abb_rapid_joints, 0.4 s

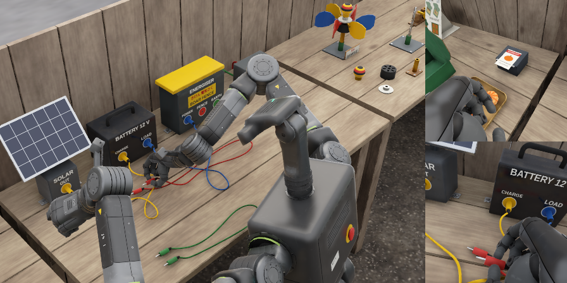R joints 128 28 -117 117 -125 67 -44, 548 -46 49, 22 36 -90, 90 -44 5, 1, tips 18 34 106, 19 56 108, 6 44 67, -9 40 59, -21 40 54. L joints 153 71 -97 109 91 -95 86, 468 338 288, 21 -37 -90, -77 -64 8, 12, tips 17 -28 106, 17 -66 108, 6 -43 74, -10 -40 66, -21 -39 59. Torso joints 155. Base. Camera -245 975 1236, 38 -68 -63, -87 -49 0
T_ROB_R: MoveAbsJ [128.1,27.6,-117.4,117.3,-125.2,66.7,-44.1], vmax, fine, tool0;
T_ROB_R: g_MoveTo 1.1;
T_ROB_R: Set_thumb [18.3,33.9,106.4];
T_ROB_R: Set_index [19.1,56.4,107.9];
T_ROB_R: Set_middle [6.4,43.7,66.9];
T_ROB_R: Set_ring [-9.4,40.0,59.2];
T_ROB_R: Set_little [-21.0,39.9,53.6];
T_ROB_L: MoveAbsJ [152.5,70.5,-97.0,109.3,90.8,-95.3,85.6], vmax, fine, tool0;
T_ROB_L: g_MoveTo 11.6;
T_ROB_L: Set_thumb [17.1,-28.0,106.3];
T_ROB_L: Set_index [17.4,-66.2,107.8];
T_ROB_L: Set_middle [6.0,-43.0,73.7];
T_ROB_L: Set_ring [-9.7,-39.9,65.9];
T_ROB_L: Set_little [-21.2,-38.9,59.4];
Set_torso [155.1];
Set_base [0.0,0.0,0.0];

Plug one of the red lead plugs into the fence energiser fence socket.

T_ROB_R: MoveAbsJ [138.1,33.4,-113.7,115.3,-105.6,77.9,-43.3], vmax, fine, tool0;
T_ROB_R: g_MoveTo 0.0;
T_ROB_R: Set_thumb [18.3,42.4,102.5];
T_ROB_R: Set_index [20.4,48.9,103.9];
T_ROB_R: Set_middle [6.4,44.7,63.0];
T_ROB_R: Set_ring [-9.9,41.4,56.5];
T_ROB_R: Set_little [-20.9,40.4,51.6];
T_ROB_L: MoveAbsJ [152.5,70.5,-97.0,109.2,90.8,-95.3,85.6], vmax, fine, tool0;
T_ROB_L: g_MoveTo 12.1;
T_ROB_L: Set_thumb [17.6,-27.1,106.6];
T_ROB_L: Set_middle [5.7,-43.1,73.5];
T_ROB_L: Set_ring [-9.7,-39.9,65.8];
T_ROB_L: Set_little [-21.0,-38.9,59.4];
Set_base [-0.1,0.0,0.0];
